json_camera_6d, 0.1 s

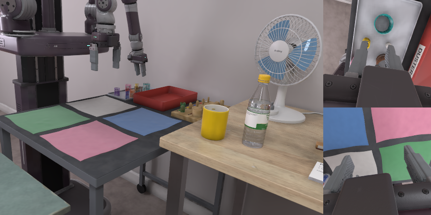R -212 -157 1044, -7 95 30, -62 19 -76, 94. L -124 -204 1658, 10 87 49, 80 22 -55, 34. Base. Camera 421, 7 -95 -30
{"right": {"position": [-0.212, -0.157, 1.044], "rotation": [0.779, 0.239, -0.580, -0.623, 0.190, -0.759], "gripper": 0.094}, "left": {"position": [-0.124, -0.204, 1.658], "rotation": [0.588, -0.446, 0.674, 0.803, 0.221, -0.554], "gripper": 0.034}, "base": [0.000, 0.000, 0.000]}

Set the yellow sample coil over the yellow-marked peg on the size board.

{"right": {"position": [-0.212, -0.157, 1.044], "rotation": [0.779, 0.238, -0.580, -0.623, 0.191, -0.758], "gripper": 0.094}, "left": {"position": [-0.149, -0.193, 1.670], "rotation": [0.535, -0.466, 0.704, 0.841, 0.216, -0.496], "gripper": 0.034}, "base": [0.000, 0.000, 0.000]}
